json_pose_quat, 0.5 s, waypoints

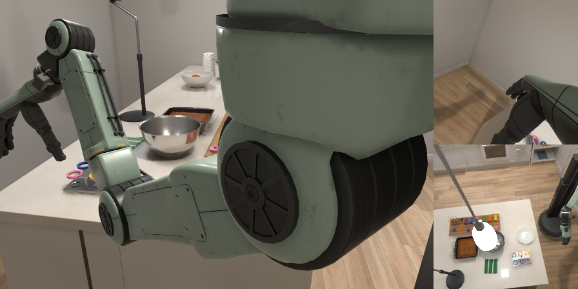R 603 -386 293, 0 0 -100, 100 0 0, 115, tips 19 -13 148, 27 125 149, 5 126 150, -16 126 145. Base. Camera 127 233 588, 10 -92 -38, -99 -11 0
{"arm": {"position": [0.603, -0.386, 0.293], "rotation": [0.000, 0.707, 0.707, 0.000], "gripper": 0.115, "thumb": [0.019, -0.013, 0.148], "index": [0.027, 0.125, 0.149], "middle": [0.005, 0.126, 0.150], "ring": [-0.016, 0.126, 0.145]}, "base": [0.000, 0.000, 0.000]}

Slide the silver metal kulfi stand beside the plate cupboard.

{"arm": {"position": [0.602, -0.387, 0.293], "rotation": [0.001, 0.707, 0.707, 0.001]}, "base": [0.127, -0.016, -0.257]}
